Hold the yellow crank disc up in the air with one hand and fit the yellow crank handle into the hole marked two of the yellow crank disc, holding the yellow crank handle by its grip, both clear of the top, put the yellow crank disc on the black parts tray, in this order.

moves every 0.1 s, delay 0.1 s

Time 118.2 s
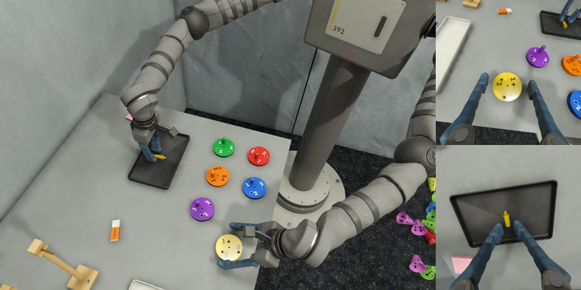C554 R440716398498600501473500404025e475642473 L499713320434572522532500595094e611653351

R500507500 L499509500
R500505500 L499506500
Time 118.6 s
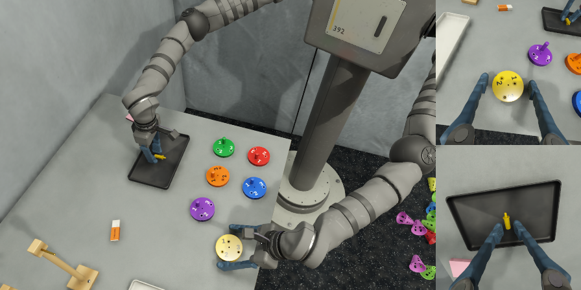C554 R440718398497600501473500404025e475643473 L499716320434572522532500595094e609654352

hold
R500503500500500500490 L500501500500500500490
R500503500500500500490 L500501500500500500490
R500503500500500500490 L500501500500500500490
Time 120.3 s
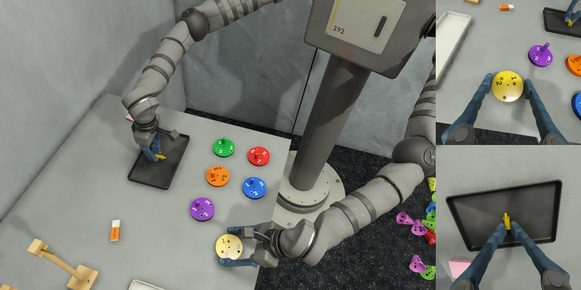C554 R440718397498600500474500404010e475643473 L499716320434573520528500596073e611654351

L499494500499476499500e528514494
L499497501500475500500
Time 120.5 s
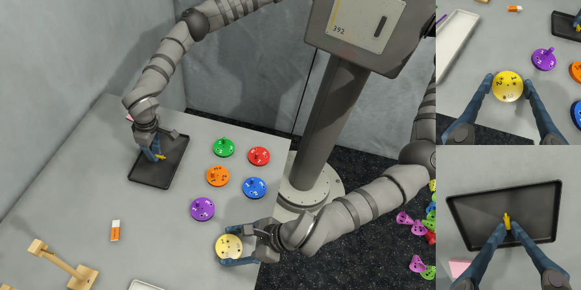C554 R440718397498600500474500404010e475643473 L499715320434574511516500599073e615655350

L499498501500476501500
L499499500500478501500
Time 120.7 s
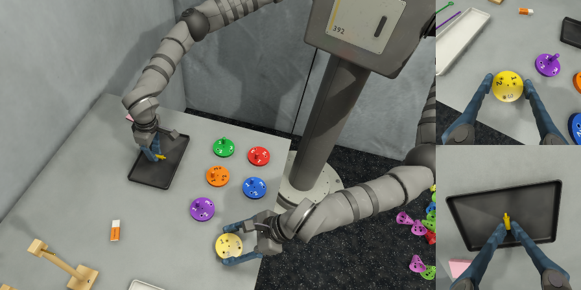C554 R440718397498600500474500404010e475643473 L499714320433574501501500600073e620658349

L499500501500481502500
L500502500500483502500
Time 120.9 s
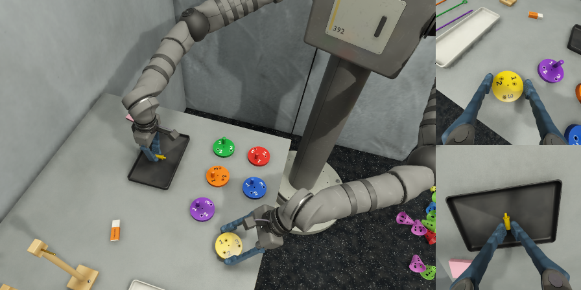C554 R440718397498600500474500404010e475643473 L499714320433574492488500599073e622660349

L500503500500486502500
L500504500500489501500
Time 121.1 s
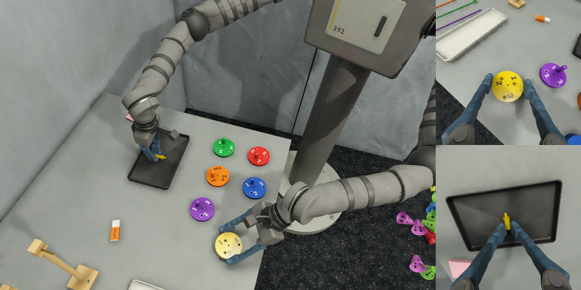C554 R440718397498600500474500404010e475643473 L499714320433573485478500598073e623662350

L500506500500493501500
L499505500500496500515
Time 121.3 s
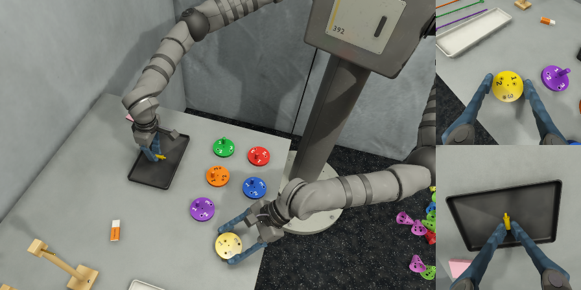C554 R440718397498600500474500404010e475643473 L499715320433572481472500596073e624663351

L500504500
hold
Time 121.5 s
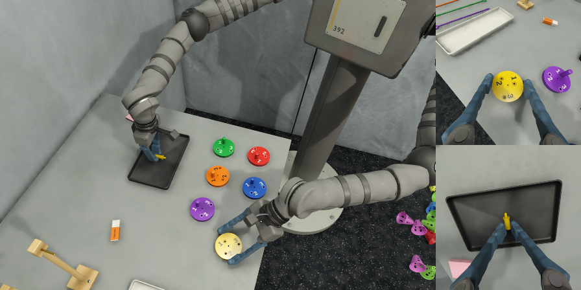C554 R440718397498600500474500404010e475643473 L499716320434572480470500595073e623664351

hold
hold
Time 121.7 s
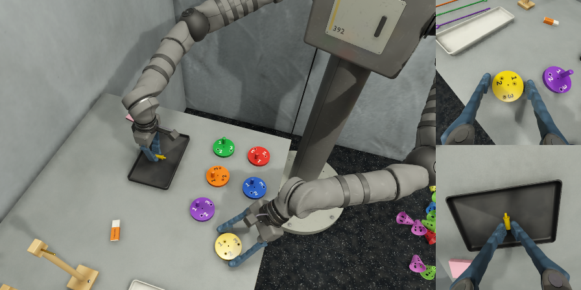C554 R440718397498600500474500404010e475643473 L499716320434572479470500595088e623664351

hold
L499501500500501500500
L499500500500503500500
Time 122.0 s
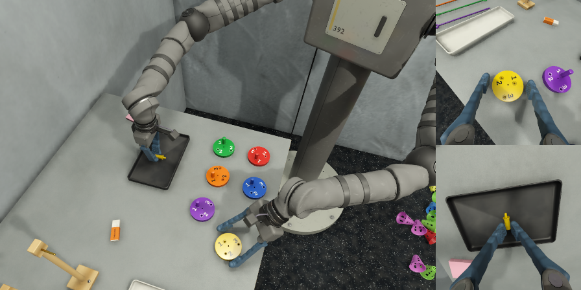C554 R440718397498600500474500404010e475643473 L499716320434572479470500595088e623664351

L499499501500507500500
L500498501500513500500
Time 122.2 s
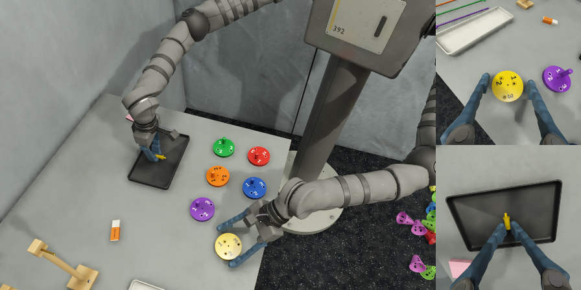C554 R440718397498600500474500404010e475643473 L499716320434572481472500596088e623664351

L500497501501519501500
L500497500501526502500
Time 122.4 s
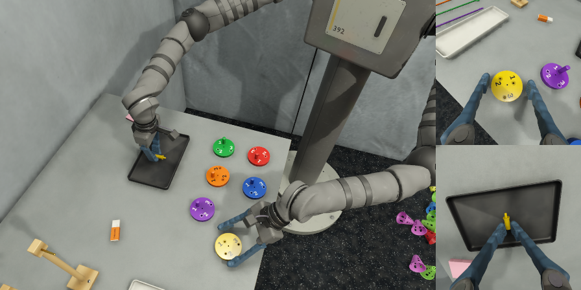C554 R440718397498600500474500404010e475643473 L499716321432572486480500598088e623663351

L500497500501530504500
L500497501501531506500
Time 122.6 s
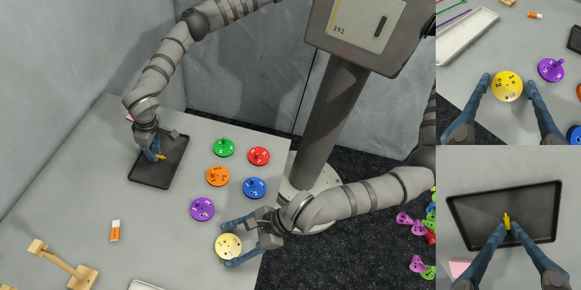C554 R440718397498600500474500404010e475643473 L499716321430572498496499600088e623661349

L500497501501528507500
L499498502500522506500
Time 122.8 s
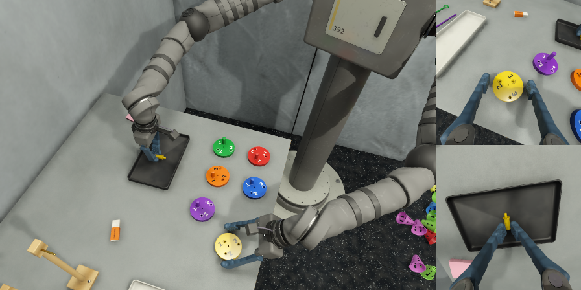C554 R440718397498600500474500404010e475643473 L499715321429569511514499599088e621659349

L499498502500516505500
hold
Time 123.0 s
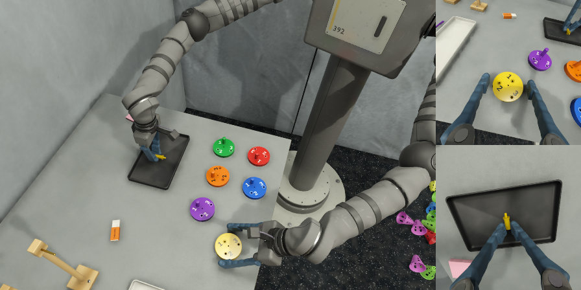C554 R440718397498600500474500404010e475643473 L499715321428567521527499596088e616657350

L500500501500504501500
hold
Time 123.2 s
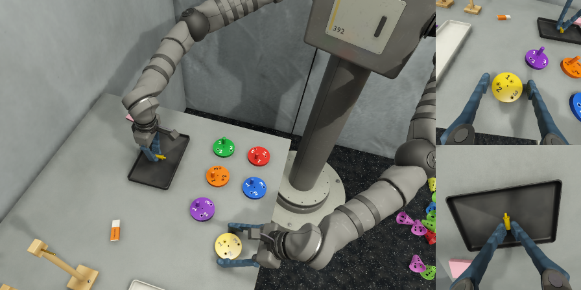C554 R440718397498600500474500404010e475643473 L499715321428565524532499595088e614656351

hold
hold
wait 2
